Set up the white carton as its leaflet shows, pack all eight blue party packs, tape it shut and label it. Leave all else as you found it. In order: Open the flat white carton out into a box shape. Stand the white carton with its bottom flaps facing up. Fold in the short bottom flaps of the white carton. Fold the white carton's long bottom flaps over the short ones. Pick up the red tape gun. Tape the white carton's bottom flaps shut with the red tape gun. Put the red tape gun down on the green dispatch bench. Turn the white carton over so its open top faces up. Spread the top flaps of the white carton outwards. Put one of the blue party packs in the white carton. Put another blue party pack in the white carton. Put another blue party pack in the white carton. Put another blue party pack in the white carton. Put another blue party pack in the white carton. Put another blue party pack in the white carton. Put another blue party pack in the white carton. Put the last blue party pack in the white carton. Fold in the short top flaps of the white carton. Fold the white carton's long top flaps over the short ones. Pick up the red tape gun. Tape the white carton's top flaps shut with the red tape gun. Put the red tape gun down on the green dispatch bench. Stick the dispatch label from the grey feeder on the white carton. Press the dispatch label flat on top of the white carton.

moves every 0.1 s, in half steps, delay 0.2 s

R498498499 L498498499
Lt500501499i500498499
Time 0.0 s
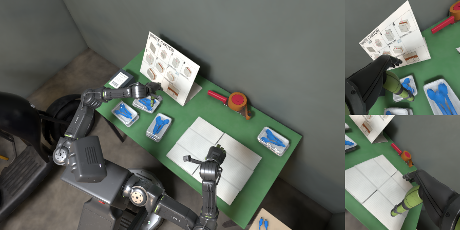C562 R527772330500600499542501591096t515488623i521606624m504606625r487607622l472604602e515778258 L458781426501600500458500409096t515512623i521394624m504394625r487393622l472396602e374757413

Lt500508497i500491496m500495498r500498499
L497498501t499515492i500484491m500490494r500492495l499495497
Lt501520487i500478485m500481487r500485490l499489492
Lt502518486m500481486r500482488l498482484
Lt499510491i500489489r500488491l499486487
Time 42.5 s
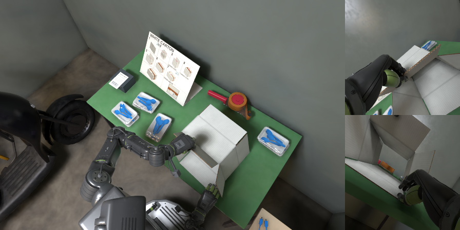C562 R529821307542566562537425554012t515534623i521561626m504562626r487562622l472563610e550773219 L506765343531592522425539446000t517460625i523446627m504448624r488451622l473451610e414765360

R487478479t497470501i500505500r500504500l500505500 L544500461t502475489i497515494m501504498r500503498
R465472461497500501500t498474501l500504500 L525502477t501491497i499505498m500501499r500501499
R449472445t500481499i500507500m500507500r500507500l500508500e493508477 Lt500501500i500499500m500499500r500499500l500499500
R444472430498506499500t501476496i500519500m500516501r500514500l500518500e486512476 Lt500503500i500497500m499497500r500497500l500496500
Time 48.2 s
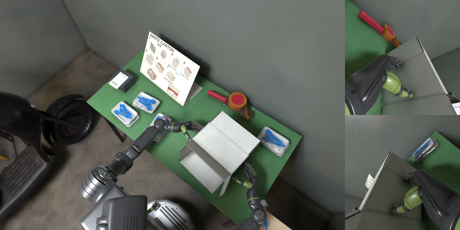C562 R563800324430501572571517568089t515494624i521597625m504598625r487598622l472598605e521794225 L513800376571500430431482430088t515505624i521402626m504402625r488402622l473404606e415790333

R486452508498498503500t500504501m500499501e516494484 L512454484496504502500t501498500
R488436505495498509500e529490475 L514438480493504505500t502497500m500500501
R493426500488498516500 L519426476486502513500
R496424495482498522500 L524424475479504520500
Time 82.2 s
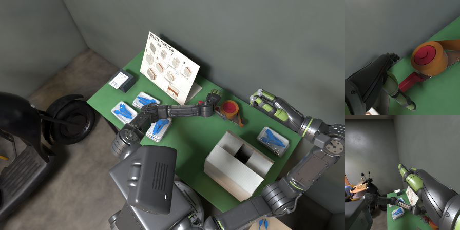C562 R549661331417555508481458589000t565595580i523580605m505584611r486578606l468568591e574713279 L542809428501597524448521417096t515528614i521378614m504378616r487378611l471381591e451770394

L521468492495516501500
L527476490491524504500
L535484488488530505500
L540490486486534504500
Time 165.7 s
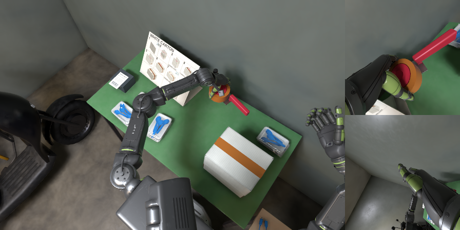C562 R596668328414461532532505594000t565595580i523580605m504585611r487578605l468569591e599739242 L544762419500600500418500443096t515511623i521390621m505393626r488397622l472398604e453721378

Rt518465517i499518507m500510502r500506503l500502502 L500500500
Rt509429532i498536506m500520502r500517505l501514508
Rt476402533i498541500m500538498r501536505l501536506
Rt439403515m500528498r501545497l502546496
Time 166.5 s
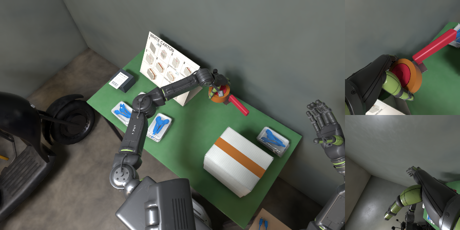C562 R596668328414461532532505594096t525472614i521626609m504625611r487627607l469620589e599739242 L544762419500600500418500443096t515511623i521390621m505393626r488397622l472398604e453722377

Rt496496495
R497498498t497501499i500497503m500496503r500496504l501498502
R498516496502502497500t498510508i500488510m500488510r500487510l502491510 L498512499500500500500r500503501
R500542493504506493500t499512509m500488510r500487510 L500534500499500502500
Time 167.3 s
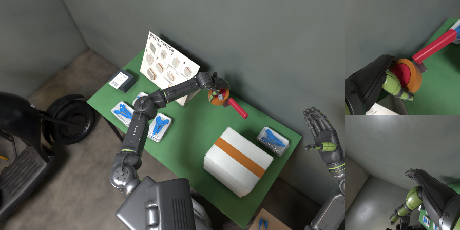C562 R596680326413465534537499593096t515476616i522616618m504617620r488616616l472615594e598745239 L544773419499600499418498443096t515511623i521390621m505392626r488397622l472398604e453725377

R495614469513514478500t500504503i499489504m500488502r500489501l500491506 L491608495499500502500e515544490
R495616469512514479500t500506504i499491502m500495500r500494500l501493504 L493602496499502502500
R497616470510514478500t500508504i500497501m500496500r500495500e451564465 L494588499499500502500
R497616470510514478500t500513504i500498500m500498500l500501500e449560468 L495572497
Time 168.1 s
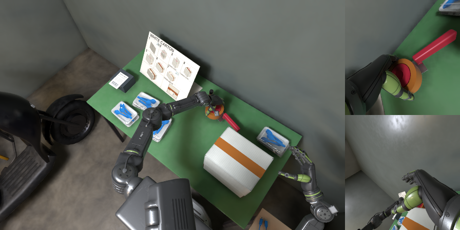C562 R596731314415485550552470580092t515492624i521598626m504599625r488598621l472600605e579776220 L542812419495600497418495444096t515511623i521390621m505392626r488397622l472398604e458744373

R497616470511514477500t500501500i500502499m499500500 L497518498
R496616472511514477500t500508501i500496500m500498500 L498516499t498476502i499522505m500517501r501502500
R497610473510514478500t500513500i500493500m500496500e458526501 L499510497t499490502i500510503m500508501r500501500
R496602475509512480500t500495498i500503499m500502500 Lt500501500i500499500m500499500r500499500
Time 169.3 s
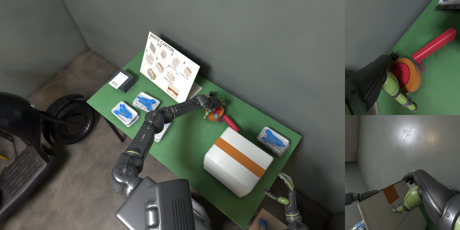C562 R595780303425499566555443561086t515497624i521597625m504598625r488598621l472598606e556792219 L542818419496600497418495444096t517531612i521371607m504376614r488382614l472385594e461747371

L497430501t500498501
L497418498l500499499
L498424499
L498442499
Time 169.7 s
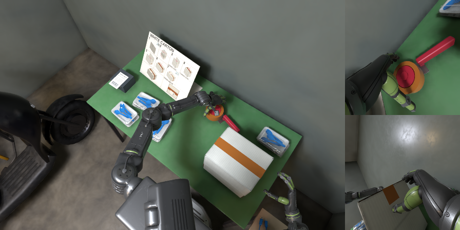C562 R595780303425500566555443561086t515497624i521597625m504598625r488598621l472598606e556792219 L542808419496600498418495444096t515529613i521378614m504378615r488378612l471383592e458744373

L498466499
L498486499
R498498499
L498496499
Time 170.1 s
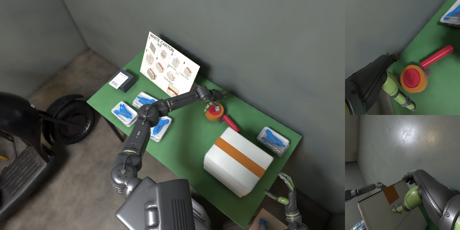C562 R595780303425500566555443561086t515497624i521597625m504598625r488598621l472598606e556792219 L542798419496600498418495444096t515528614i521378614m504378615r488378612l472382592e455738375

hold
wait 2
R500498500 L498500499
hold
hold
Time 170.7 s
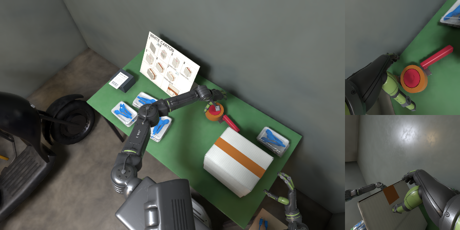C562 R596780303425500566555443561086t515497624i521597625m504598625r488598621l472598606e556792219 L542798419496600498418495444096t515528614i521378614m504378615r488378612l472382592e455738375

hold
hold
Le506514497
Le504524493
Le506532490
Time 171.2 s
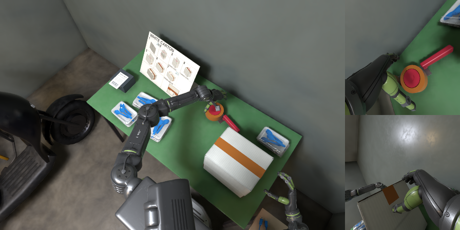C562 R596780303425500566555443561086t515497624i521597625m504598625r488598621l472598606e556792219 L542798419496600498418495444096t515528614i521378614m504378615r488378612l472382592e456738375

L499498497500502500500e507534488
Le510534487
Le511534485
Le512532484
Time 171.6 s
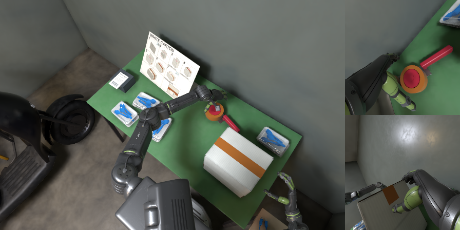C562 R596780303425500566555443561086t515497624i521597625m504598625r488598621l472598606e556792219 L543798419496600498417495444096t515528614i521378614m504378615r488378612l472382592e456744373

L498500496e515530483
Le514524485
L498498499500500500500
hold
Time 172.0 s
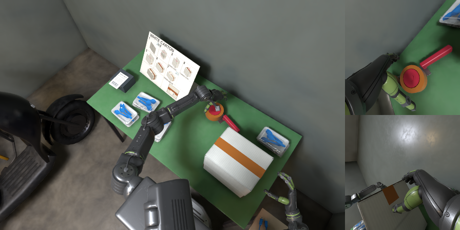C562 R596780303425500566555443561086t515497624i521597625m504598625r488598621l472598606e556792219 L542798419496600497417495444096t515528614i521378614m504378615r488378612l472382592e458752370

hold
hold
L493494484493502489500t500497503i500507505m500506505r500506504l500506505
L484488468486504476500t500488507i500513508m500512508r500512508l500512509
L474484453477506464500i500514509m500513508r500512508l500512509
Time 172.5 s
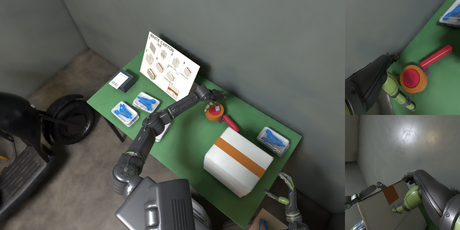C562 R596780303425500566555443561086t515497624i521597625m504598625r488598621l472598606e556792219 L542798419497600497417495444096t515528614i521378614m504378615r488378612l472382592e457754369

L470478441472508453500i500513507m499514506r500512506l500510506
L468478432469510447500t500495503i500513504m499513503r500512503l500505503
L468478428468510444500t500497502m500511501r500511501l500503502
L469478426466510443500t500493503i500503501m500505500r500506500
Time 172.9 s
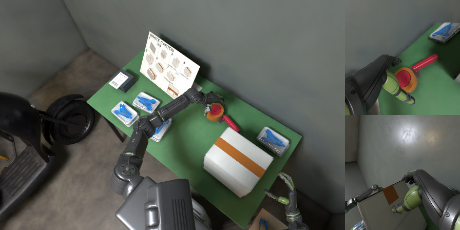C562 R596780303425500566555443561086t515497624i521597625m504598625r488598621l472598606e556792219 L539795409520596483415508447096t515517620i521392623m504391624r488391620l473398604e444761367

L471478427466510443500t500495502i500501500r500503500
L471480427464510442500t500484504i500508501m500503500
L473480427464510442500t500497501i500502500m500501500
L474482425466510443500t500495501m500501500
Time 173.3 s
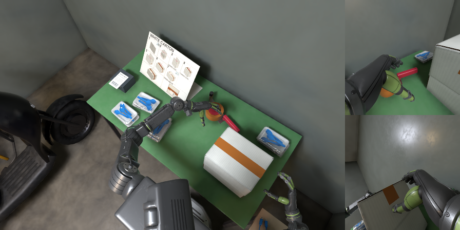C562 R596780303425500566555443561086t515497624i521597625m504598625r488598621l472598606e556792219 L534789393553574460419531449096t515511623i521400626m504401625r488401621l473401605e428773358

L474482425466510443500t500487501i500504500m500504500
L477484429467510446500t500499499i500499499m500500501
L480486435469508450500t500496500i500503500m500502500
L484488449477506461500t500507498i500496499m500498500
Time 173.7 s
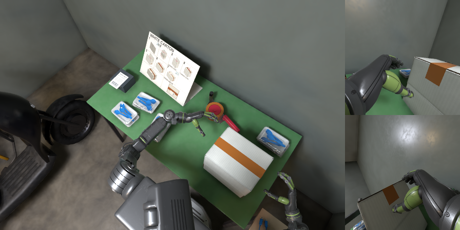C562 R596780303425500566555443561086t515497624i521597625m504598625r488598621l472598606e556792219 L529784377573535442432549445084t515502626i521404626m504403625r488401621l473401605e425787341

L488490465484506472500
L492494482
L497498494t500502500
hold
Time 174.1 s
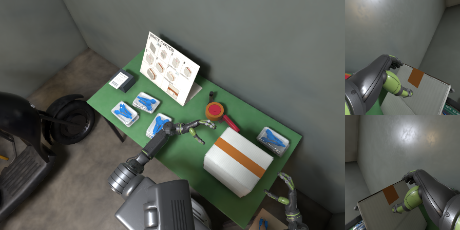C562 R596780303425500566555443561086t515497624i521597625m504598625r488598621l472598606e556792219 L525780365575501434446558438084t515503624i521403625m504403625r488401621l473401605e430795325

hold
R486510508 L509512489
R473524519 L519526479
R464532525 L527534474498502499500
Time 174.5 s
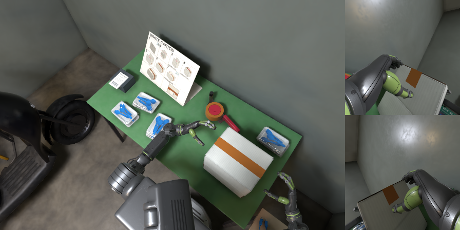C562 R596780303425500566555443561086t515497624i521597625m504598625r488598621l472598606e556792219 L525780365575501434446557439086t515504624i521403625m504403625r488401621l473401605e430795326

R463532524 L527534474
R468526523 L523526476
R476518518501502498500 L517516482
R480510514 L514510485
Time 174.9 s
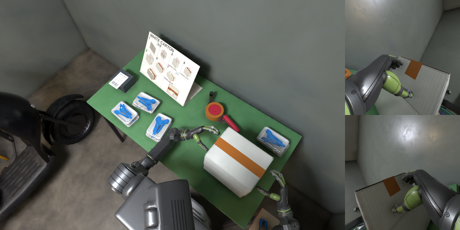C562 R588787309425499566555443561086t515497624i521597625m504598625r488598621l472598606e552794222 L531788360575500434446557439086t515504624i521403625m504403625r488401621l472401605e434796322

R481508512 L513506486
R481504512498498499500t499499500 L512502484
R481498512 L512498484
R482492510 L510492483
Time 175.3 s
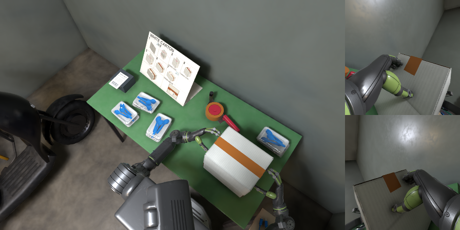C562 R587789311426500567555442560087t517497624i521597625m505599624r488598621l472598606e549795224 L533789359575500434446557438088t516504624i521403625m505401624r488401621l472401605e437797321

R482488510499498502500t498500500m499499501 L509486484t499499500m499502502e495500501
R480480511495498504500m499500502 L509480484495504504500t500498500
R478476510490498508500 L506474485490504508500
R477472512486496513500e499498474 L504472486486504513500t501497501
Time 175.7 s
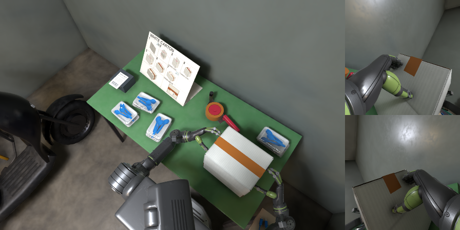C562 R587788311426500568556444561088t514495624i521597625m504597624r488598621l472598606e549795223 L533788359576500435446557438088t514506624i521403625m504403624r488401621l472401605e435797321

R473472514480496518500m500501502e504494465 L501472487480504518500
R472472516473496526500t501502501 L500472488471504525500t502496501
R469474517468496530500 L499472490467504529500
R468474519463496536500 L495474493461504535500t503495501m500500502
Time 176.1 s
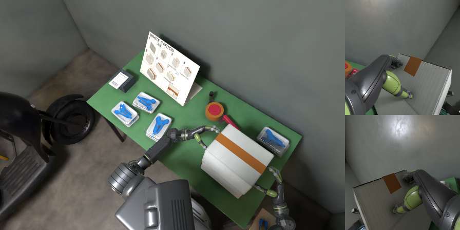C562 R585782312427500568563462568087t514495624i521597625m503597625r488598621l472598606e550794214 L532782360576500435440538430088t513506624i521403625m504403625r488401621l472401605e426795324

R466476519458494540500t501502500m501501501 L494476494457502538500
R465480521454494543500t501502500 L494478494452502542500t503494501
R463484520450494545500m501501502 L492482493449502544500m500500502
R460488521448494549500t501500500 L490488494445502547500
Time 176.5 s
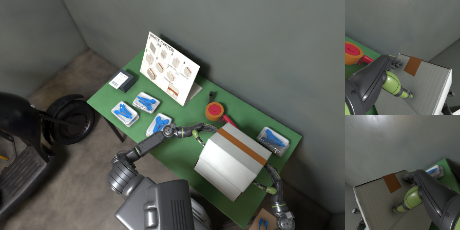C562 R583778314426500568568497574086t514497625i521597625m504598625r488598621l472598606e555789205 L529778362576501435435503424088t514506624i521403625m504403625r488401621l472401605e414788334

R458492520446494552500t501500500m501499502 L489492496441502549500t503494501
R457496521444494556500t501498500 L488494497438500550500t503494501
R457498521441494558500m501496502 L488496497437500551500m500501501e504426556
R460496521441494558500t501496499m501495502 L489496496436502553500t503494502
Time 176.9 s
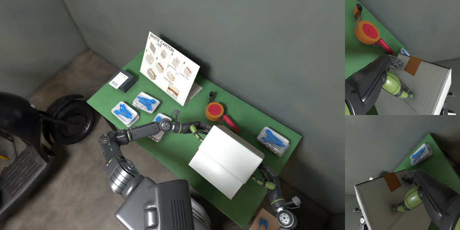C562 R579777317426501567559548565085t515499625i521597625m504602625r488598621l472598606e574771196 L525776364576501435443452433088t514505624i521403625m504402626r488401621l472401605e403767354

R462496522441496558500m500493502 L490496497436502553500
R462500522441496558500t500501500i500498501m500498501 L490502497436500553500
R462506522442496556500t499507501i500496501m500496500 L490508497436500553500t502494501m500502501
R464514523444496556500t499508501 L490516497437500551500
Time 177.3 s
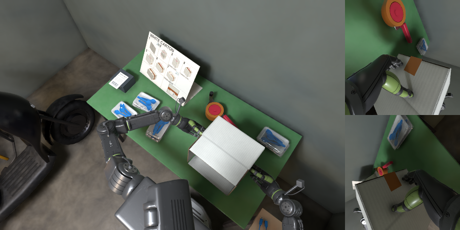C562 R575777320426502567531590532088t516497624i521597625m504602625r488598621l472598606e586760203 L521777367576501435471411465087t516504625i521403625m504401626r488401621l472401605e404754363

R465524524444496556500i500497500 L490524497438500550500t500497501i500501501m500501500
R466532522446496552500t499506501 L493532496442500547500t500494501i500504501m500502500
R467536520448498549500m500495501 L493536496444502544500t500492501i500505501m500503500
R468542519450498545500t499504500i500498500 L494540494448500541500t500488501i500506500m500504500
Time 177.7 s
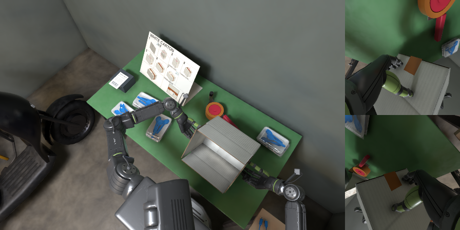C562 R571782324425501566493599490086t516499625i521596626m504604624r488598621l472598606e590761218 L517782370576501435508401508086t515503625i521403626m504400625r488401621l472401605e412752367

R470544520454498543500t499503500m500496501 L496544495451500541500t500488501i500504500
R471544518459498539500 L499546495455500537500t500490501
R474544517464500534500t499502500i500499500 L500544493463502532500t500493501i500499501
R477542516469500528500t499501500 L501542491468502527500t500496500i500498500
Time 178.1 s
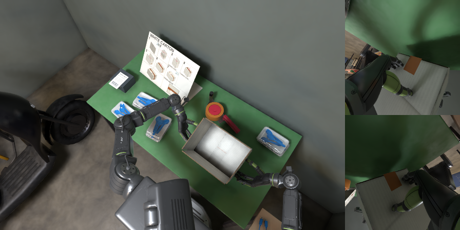C562 R567792326424501565464582456086t516499625i521596625m504604624r488598621l472598606e589765231 L513792372576500436537418543081t515500625i521409626m504400624r488401621l472401605e423756369

R478538515477500524500t499500500i500500501 L502540492472500523500t500498500i500497500m500502501
R480532514483500518500t500499500 L504534489481500517500t500501500
R483526513487500514500 L507526488487502511500t500501500i500496500
R484512512i500501499 L510514487493502505500t500502500
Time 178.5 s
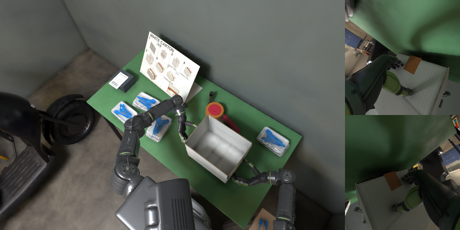C562 R565802327424501565450563440086t516499625i521596626m504604624r488598621l472598606e585768242 L511802373577500436550438560080t515499625i521407626m504402625r488401621l472401605e434759369

R485500510500502504500i500501499
Rt499500500m500496501 Lm500499501
hold
R487494511502500501500t499500500
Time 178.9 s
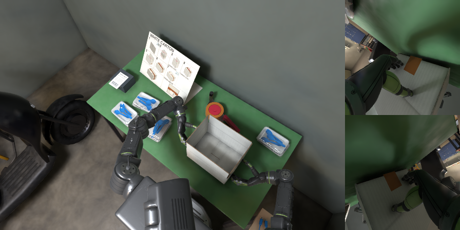C562 R565805328424501565447557437086t516498625i521596626m504603624r488598621l472598606e584769246 L511805374576501435553442562082t515502625i521404626m504404625r488401621l472401605e439761368

R487498511t499499500 L513500489498500499500
R489502507 L510504492
R502498497 L497500501
R516490484t499505500i500497500r500494500l500495502 L484490512t500496500i500505499m500499500r500508500l500506503
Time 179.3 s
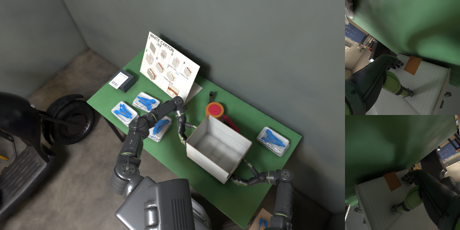C562 R565806328423501564448557437087t516498624i521596625m504602624r488598621l472598606e583769246 L511806374576500435553443562083t515502625i521404626m504405625r488401621l472401605e440761368

R529484475505500499500t500517501i500491501m500494501 L475482520502502497500t500484501i500511500m500504500
R526478476512496495500t501530499i499484501m500492500 L473476522506506490500t501471499i500517500m500508500
R518470485526488492500t500501500i500497500m500496500r500497500l500498501 L482470515511514477500t500502499i500500499m500505500
R511462493539480485500m500496500 L491464511517522463500t500508499i500498499m500502500
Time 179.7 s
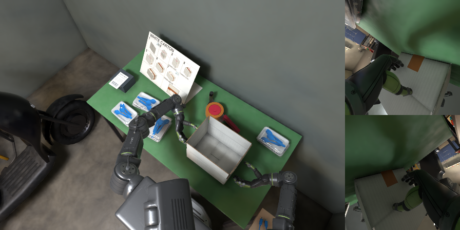C562 R569804324423499564448560438072t515507625i521591626m504598626r488593621l472594607e584769244 L507804377575499434553441561069t515493626i521412626m504405625r488408621l472407608e440760368

R508456498548476482500m500496500 L499454506521526457500t500515499i500492499m500501500
R504450500551474481500t500493499 L502448504521530452500e507472511
R502448501553472480500 L502446501522532450500e509474512
R501444503553472480500 L503444502522532450500e509476508
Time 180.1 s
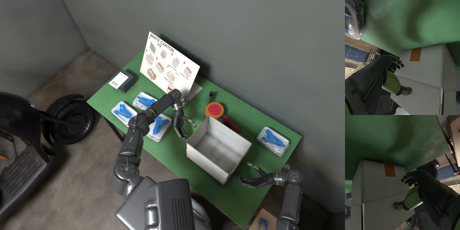C562 R571794323413490548467583456071t515504625i521590626m504591625r488591621l472593608e587765243 L505794379559488420540418541071t515496625i521411625m504410625r488409621l472407608e441755371

R502444504553472480500 L504444500522530450500
R502446504551470481500 L504444500522532450500
R502444504551468481500e513474514 L502444501522532450500e510472511
R501442503552468479500 L503442502522532450500e509466512
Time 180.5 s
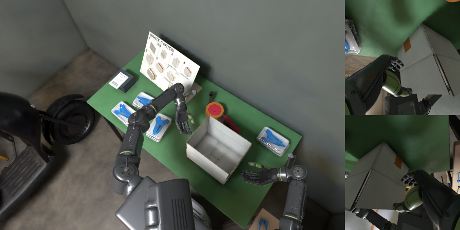C562 R571784323404489527484597483072t515503624i521590626m504590625r488591621l472592608e589763244 L505784379536485408517404522071t515496625i521410625m504410625r488409621l472407608e441752372

R502444501552468479500 L503442499522532450500e506468510
R499444502551466481500 L504442498524534451500e509474508
R497444505551466481500 L501446498524534451500e507468511
R494446506549466480500e508472521 L501448498524536451500e505462512
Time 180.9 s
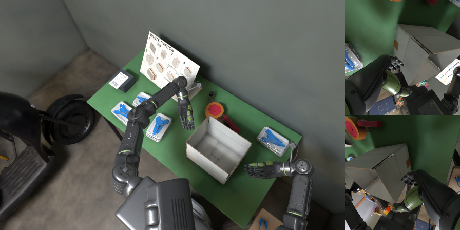C562 R572773323400499500499598519072t515503624i521590626m504590625r488591621l472592608e591758246 L505772379508493401484401505071t515497625i521410625m504410625r488409621l472407608e442745375

R492448509549464480500e511464520 L498448496523536453500e498458511
R488450512549464480500 L495448493523536453500e495464509
R485452514547464479500 L490452485523534453500e483478506
R480452518547464479500 L491458476523534453500e477488503
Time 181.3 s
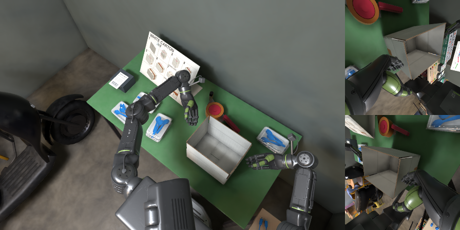C562 R571763324404517477502584554072t515503624i521590626m504590625r488591621l472592608e593752250 L504762379483513402451413497071t515497625i521410625m504410625r488409621l472407608e442738377

R477456524545464478500 L501472463523536456500
R473460526545462478500 L516486454523538456500
R472466528545462478500 L520494454525536457500
R468474530544462477500 L519496460525536457500
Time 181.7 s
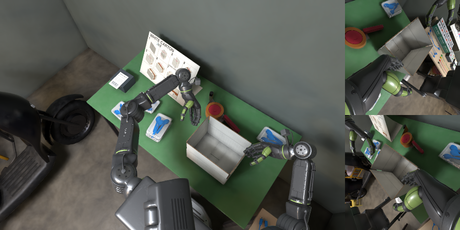C562 R567754328418543462496561579072t515503624i521590626m504590625r488591621l472592608e593747256 L503756374466539414424435501071t515497625i521410625m504410625r488409621l472407608e437734378

R465484533545462475500 L518496462525536457500
R462492533543460474500 L519498460527538458500
R467498529542460476500 L518498457529538459500
R471504522540460475500 L520498454529536459500
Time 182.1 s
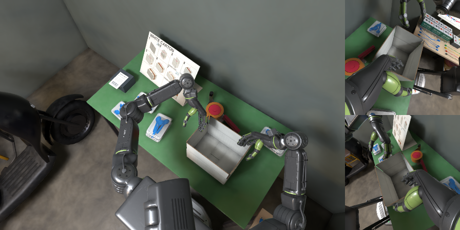C562 R561751335439569460479534591072t515503624i521590626m504590625r488591621l472592608e591744264 L507757366462565435409461514071t515497625i521410625m504410625r488409621l472407608e435736377

R473508519541460473500 L522500450529536459500e498506499
R474510517541460473500 L523502449530538460500e501508498
R472514516541458473500 L523504449532538461500e509518496
R473516519538460474500 L523504449531536463500
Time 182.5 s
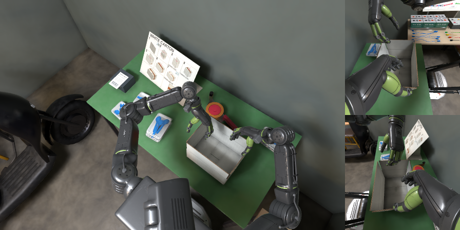C562 R556753341466589470455513588072t515503624i521590626m504590625r488591621l472592608e588743269 L512758358471588462407484535071t515497625i521410625m504410625r488409621l472407608e435738377

R473520519536462475500 L521504452530534464500
R474520517533464475500 L518504457528532468500
R480516511525472480500 L515502467523526476500
R487510506518482485500 L510500476516516484500
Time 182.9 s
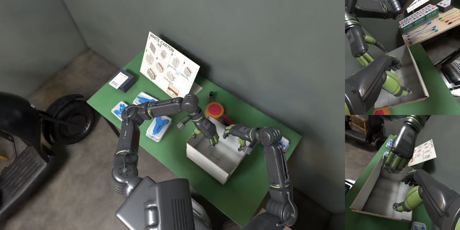C562 R551758347490599490432501573072t515503624i521590626m504590625r488591621l472592608e586745271 L518760349490599490417498556071t515497625i521410625m504410625r488409621l472407608e436741376

R495506501510490492500 L506500485508508491500
L501500494
hold
hold
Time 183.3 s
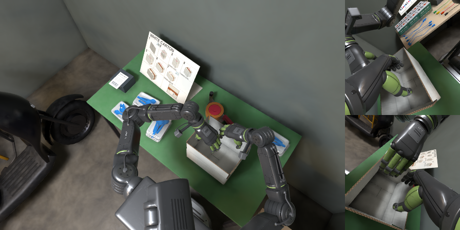C562 R550760349501600500424500564072t515503624i521590626m504590625r488591621l472592608e585747272 L520760345500600500424500565071t515497625i521410625m504410625r488409621l472407608e437742376

hold
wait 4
R505512499 L502514497500498500500
R509530501500498500500 L506532494
R508548502 L503548495
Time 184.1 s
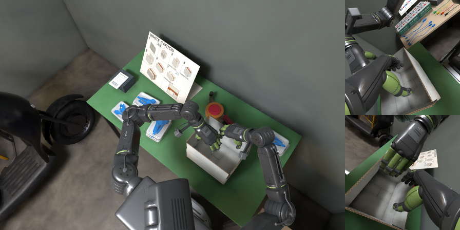C562 R550760349500600500424500565072t515503624i521590626m504590625r488591621l472592608e585747272 L520760345500600500424500565071t515497625i521410625m504410625r488409621l472407608e437743376

R504556500 L499556495
R503550499 L496550495
R503534502 L493536492
R517512522503500499500 L482516476
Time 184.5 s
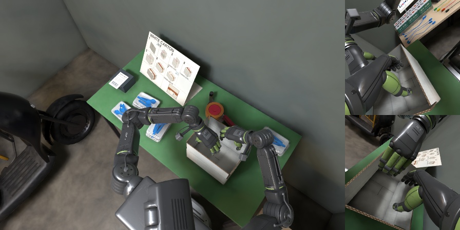C562 R551770350500600500423500564072t515503624i521590626m504590625r488591621l472592608e584752269 L521770345500600500423500564071t515497625i521410625m504410625r488409621l472407608e435747374

R534494541504500498500 L469502461
R549488559505500496500 L463498455
R556492567506500494500 L463502455
R556502563508500493500 L465510457
